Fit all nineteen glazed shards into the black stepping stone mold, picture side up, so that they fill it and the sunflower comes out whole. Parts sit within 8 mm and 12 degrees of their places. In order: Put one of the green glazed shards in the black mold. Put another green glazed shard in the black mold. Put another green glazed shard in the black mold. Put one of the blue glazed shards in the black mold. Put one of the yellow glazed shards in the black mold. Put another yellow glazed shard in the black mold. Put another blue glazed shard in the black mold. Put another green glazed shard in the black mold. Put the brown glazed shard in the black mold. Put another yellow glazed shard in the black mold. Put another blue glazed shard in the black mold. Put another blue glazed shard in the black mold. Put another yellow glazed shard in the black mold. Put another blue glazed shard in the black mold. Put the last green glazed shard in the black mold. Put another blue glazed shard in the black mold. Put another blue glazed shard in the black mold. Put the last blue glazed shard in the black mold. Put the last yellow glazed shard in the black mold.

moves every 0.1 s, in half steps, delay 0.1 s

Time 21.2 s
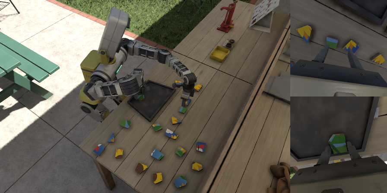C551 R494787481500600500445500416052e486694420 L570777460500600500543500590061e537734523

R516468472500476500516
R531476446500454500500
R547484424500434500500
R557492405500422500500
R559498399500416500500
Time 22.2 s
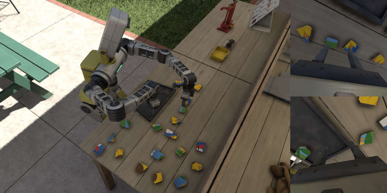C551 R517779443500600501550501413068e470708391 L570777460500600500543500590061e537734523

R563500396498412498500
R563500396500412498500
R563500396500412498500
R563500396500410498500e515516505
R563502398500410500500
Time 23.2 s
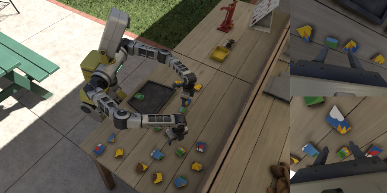C551 R549782388499600501587500550068e478723392 L570777460500600500543500590061e537734523

R528512461498460498500
R518506482498478498500
R509502494
R504500499500498500500
hold
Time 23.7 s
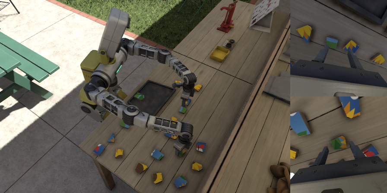C551 R556784379500600500568500574068e487728401 L570777460500600500543500590061e537734523

hold
hold
hold
L495514487
L492528473e489506478
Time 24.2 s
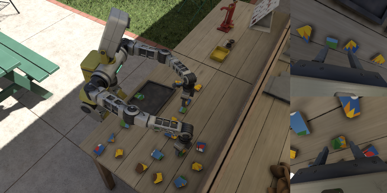C551 R556784379500600500567500574068e487729401 L570777460500600500543500590061e537734523

L489536468500502500500e487508468
L490532472e486510474
L494520483
L499508494
hold
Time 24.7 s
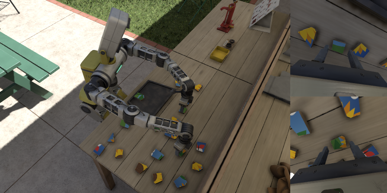C551 R556785379500600500567500574068e487729401 L568785453500600500543500590061e534736517

hold
L500506500500500500497
L500514500
L498520500
L498522500
L500520500
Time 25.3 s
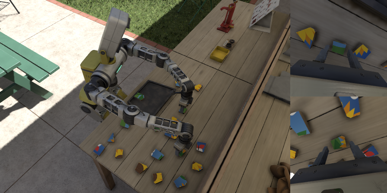C551 R556784379500600500567500574068e487729401 L568787453500600500544500590058e534737517

L502518500
L500510500
L500504500500500500476
L500502500
hold
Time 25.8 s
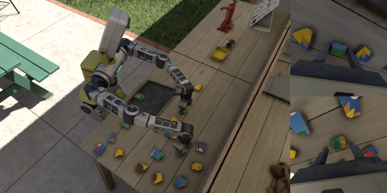C551 R556784379500600500567500574068e487729401 L568791453500600500543500590056e534739517

hold
L500498500
L500482500
L498462500
L495456505500510500500
L489460513500526500500
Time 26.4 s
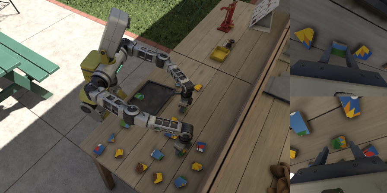C551 R556785379500600500567500574068e487729401 L567787453500600500544500590043e534737517

L479468523500550500500
L469474534500570502500e522492554
L457484546500582502500e525496568
L447492557500588500500
L442500562500590500500
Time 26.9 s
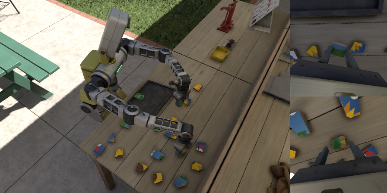C551 R556784379500600500567500574068e487729401 L561779460500600500581500558043e539735528

L440500563500590502500
L440500563502590502500
L440500563502592500500
L440500563500592500500e503502561
L440500563500590502500e500502557
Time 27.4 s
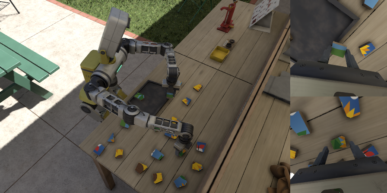C551 R556784379500600500567500574068e487729401 L545779477501600500598499478043e543738548

L442500562500590502500e498504554
L442500562500592502500e496504554
L442502562500592500500e494500555
L440502563502590500500e493484551
L442506560502590500500e491480553
